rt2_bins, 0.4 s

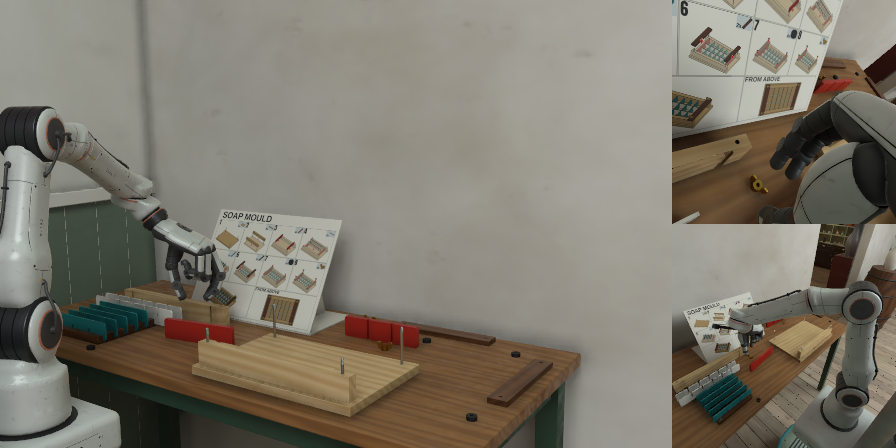R 582 87 105, -1 -2 -100, 60 -80 1, 42, tips 22 34 177, 34 98 178, 9 98 178, -14 57 94, -30 55 84. Base. Camera -674 -1200 558, 81 56 -16, 56 -83 -2

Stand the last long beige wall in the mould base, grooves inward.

0 148 168 125 129 128 184 176 128 128 128 128 128 128 128 128 128 128 128 128 128 128 128 128 128 128
